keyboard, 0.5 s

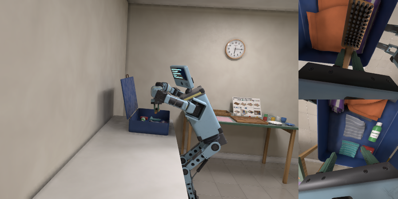R 131 422 2452, 0 100 0, -93 0 -36, 76. L 102 449 2117, 6 100 0, 99 -6 -14, 23. Base. Camera 662, 1 16 99, 100 -6 0

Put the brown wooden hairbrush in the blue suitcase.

L> x7 B -5 -80 0.0
